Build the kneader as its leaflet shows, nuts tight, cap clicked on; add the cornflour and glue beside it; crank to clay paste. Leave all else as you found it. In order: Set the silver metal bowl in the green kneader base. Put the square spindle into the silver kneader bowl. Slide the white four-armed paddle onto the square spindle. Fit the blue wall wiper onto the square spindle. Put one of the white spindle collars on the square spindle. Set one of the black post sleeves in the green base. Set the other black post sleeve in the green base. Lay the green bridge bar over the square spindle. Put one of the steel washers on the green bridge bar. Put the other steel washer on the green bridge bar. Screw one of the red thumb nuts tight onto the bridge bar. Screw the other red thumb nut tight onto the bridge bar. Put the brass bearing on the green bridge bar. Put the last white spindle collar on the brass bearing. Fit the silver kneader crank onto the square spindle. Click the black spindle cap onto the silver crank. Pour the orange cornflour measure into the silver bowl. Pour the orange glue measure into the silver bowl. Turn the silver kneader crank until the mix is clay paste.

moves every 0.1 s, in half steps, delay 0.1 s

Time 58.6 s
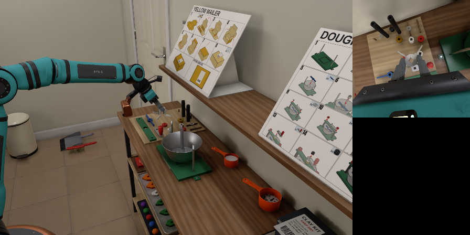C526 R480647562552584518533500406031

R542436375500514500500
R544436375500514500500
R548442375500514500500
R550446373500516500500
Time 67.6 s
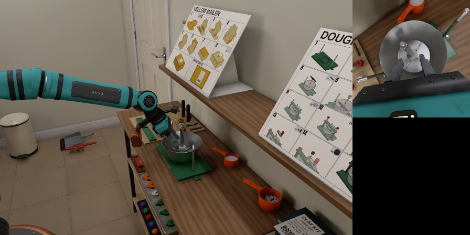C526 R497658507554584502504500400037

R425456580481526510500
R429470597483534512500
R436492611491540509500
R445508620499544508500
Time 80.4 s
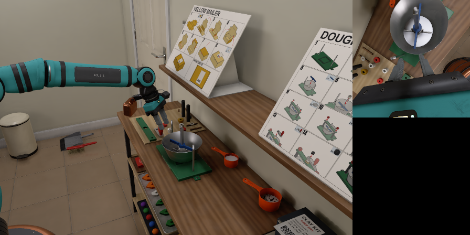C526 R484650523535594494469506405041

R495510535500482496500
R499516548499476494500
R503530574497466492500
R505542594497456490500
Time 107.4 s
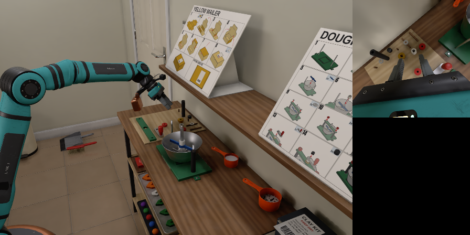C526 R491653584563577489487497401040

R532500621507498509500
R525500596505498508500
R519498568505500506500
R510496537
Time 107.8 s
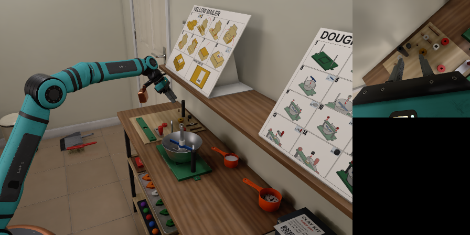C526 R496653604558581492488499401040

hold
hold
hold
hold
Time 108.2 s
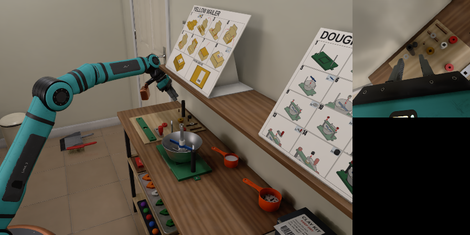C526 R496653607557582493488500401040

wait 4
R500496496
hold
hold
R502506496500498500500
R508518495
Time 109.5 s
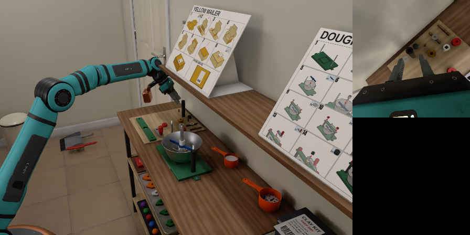C526 R502658607557582494489500401040

R535502493
R527498493
R518496496
hold
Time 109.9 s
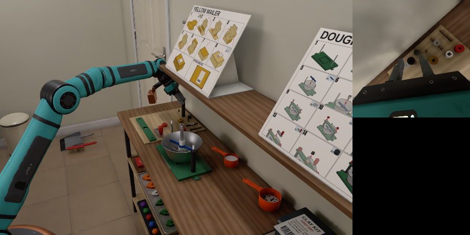C526 R507658606557582494489500401040

hold
hold
R498496496500500500460
hold
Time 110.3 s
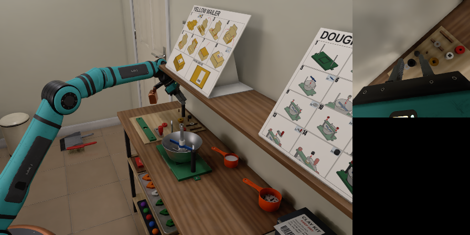C526 R508658606557582494489500401028

hold
hold
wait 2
R500480498
R498464498
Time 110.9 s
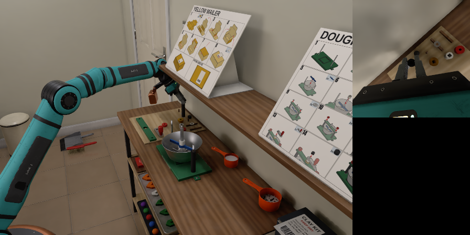C526 R508658606557582493489500401018

R492452497
R478450496
R449456493
R418460488
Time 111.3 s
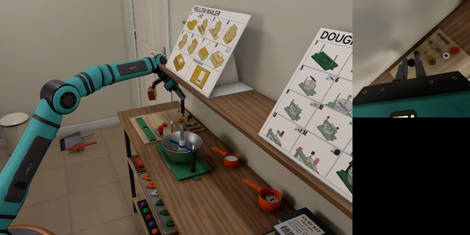C526 R505651606557582494489500401018

R390460483
R371460478
R368458467
R375456452
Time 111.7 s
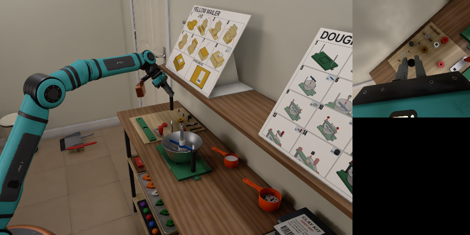C526 R486645602558582494489500401018

R404452423
R434452398
R474456376500498502500
R503460367
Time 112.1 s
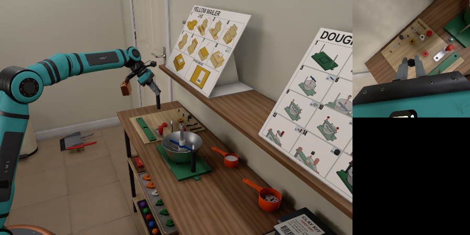C526 R473638588557582494489500401018

R525464363500496500500
R533464362
R535464360
R533462360
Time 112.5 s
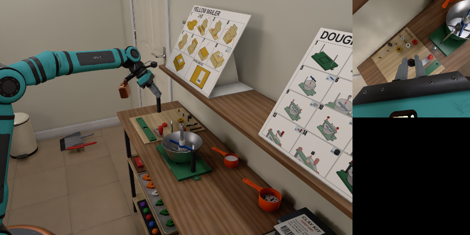C526 R478633565557582495491501400018

R531464360498500500500
R529462363
R527464367500498500500
R524466375
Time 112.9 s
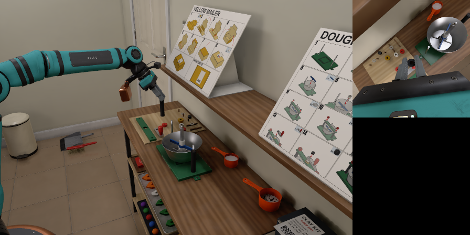C526 R484627543557582495492500400018

R518472400500500500500
R513478426
R508488457
hold
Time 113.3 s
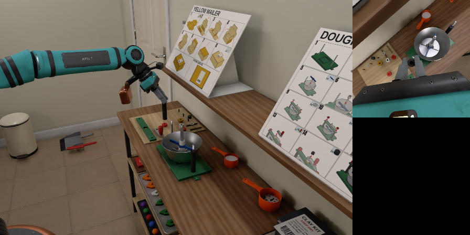C526 R487624529557582496492500400018

R499494492
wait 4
R500496500
R504498500
R508498501
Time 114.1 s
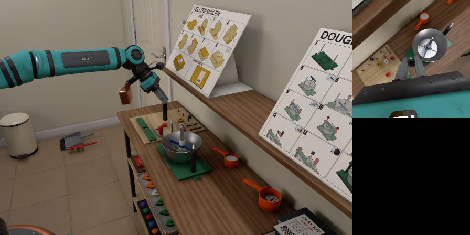C526 R487623529557582495492500400018

R512498501
R512498503
R512498501
R512498501
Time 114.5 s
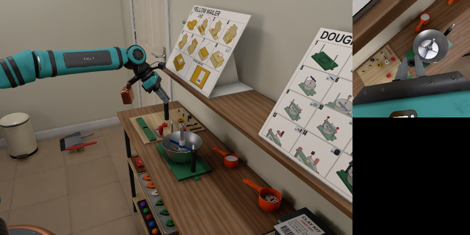C526 R489623529557582495492500400018

R512498501
R514498503
R514498503
R512498503
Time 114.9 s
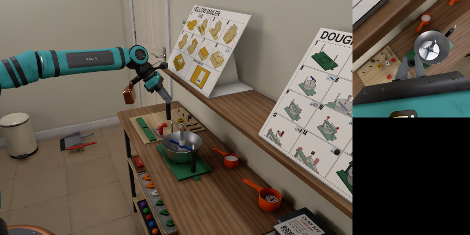C526 R492624530557582495492500400018

R512498501
R510500501
R508504499
R504508500
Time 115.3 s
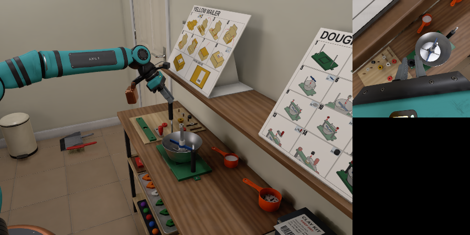C526 R494624531557582495492500400018

R500510498
R498512498
R498512498
R498512498
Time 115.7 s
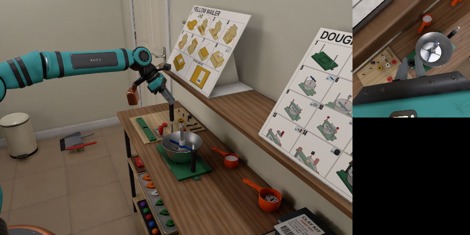C526 R494626531557582495492500400018

R500512498
R500510498
R500510498
R498510498
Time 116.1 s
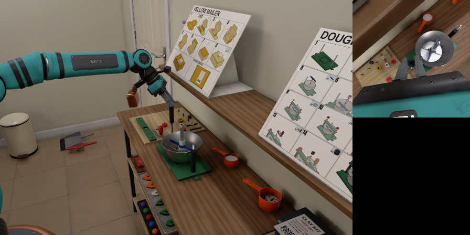C526 R494628531557582495492500400018

R498512498
R498512498
R500512496
R500510496
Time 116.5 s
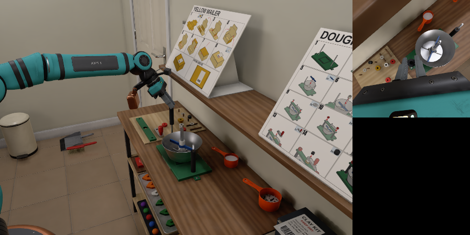C526 R494630531557582495492500400018

R500498498500500500500
R500498498
hold
hold
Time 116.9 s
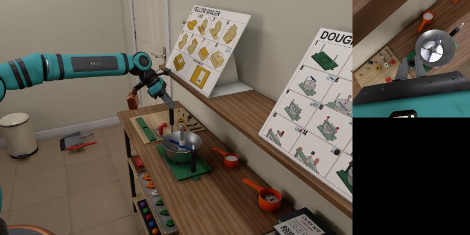C526 R494630531557582495492500400018

hold
hold
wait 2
R502498498
hold
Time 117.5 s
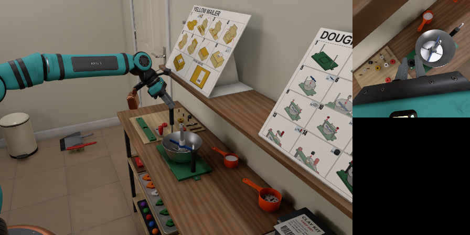C526 R494630531557582495492500400018

R500500498
R498500498502500500500
hold
R496500498
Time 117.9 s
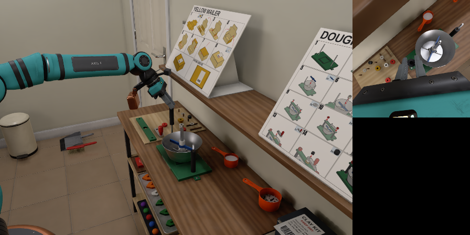C526 R494630531558582495492500400018

hold
R498500496
hold
hold
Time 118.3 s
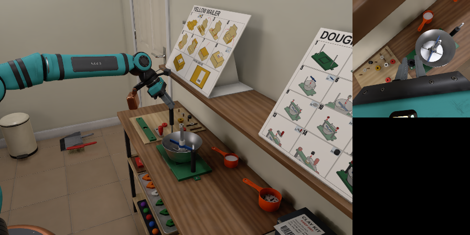C526 R494631531557582496492500400018

R500496496
R500496498
hold
R500498500
R498502500
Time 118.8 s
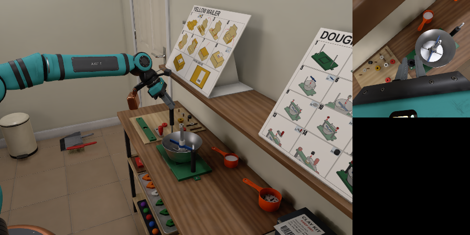C526 R494631531557582496492500400018

R498504498
R498506498
hold
hold
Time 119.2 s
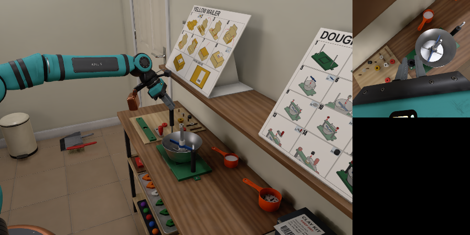C526 R494632531557582496492500400018

hold
R500514498
R500532498
R500556498
R498574498500500500500
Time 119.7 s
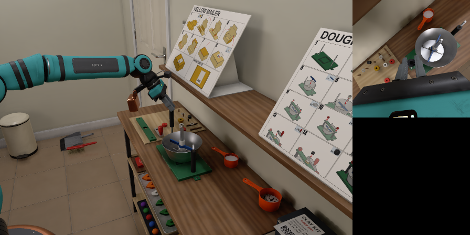C526 R494635531557582496492500400018

R498584498
R498586496
R498574496
R498560496
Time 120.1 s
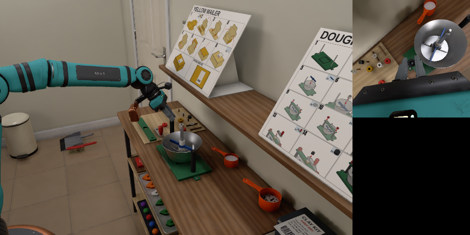C526 R494649531557582495492500400018

R498540498
R498526498
hold
hold
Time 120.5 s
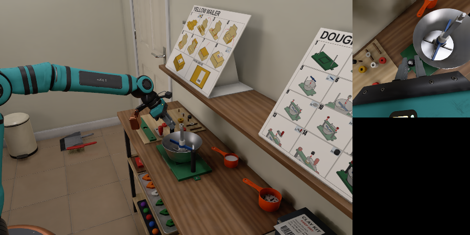C526 R494657531557582495492500400018

hold
hold
R498498498498500502500
R498498498498500502514
hold
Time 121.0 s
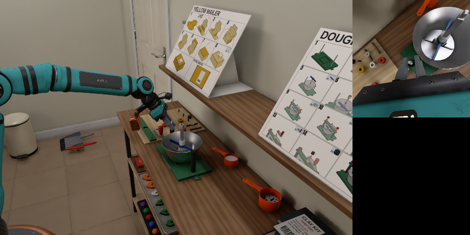C526 R494657531557582495492500400019

R498498496500500500500
hold
hold
R500496498
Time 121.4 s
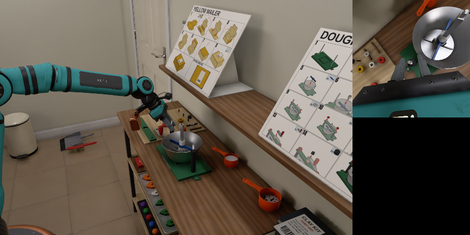C526 R494657531557582495492500400032

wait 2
R490484499
R478470500
R462454506504502502500
R451450513506506503516
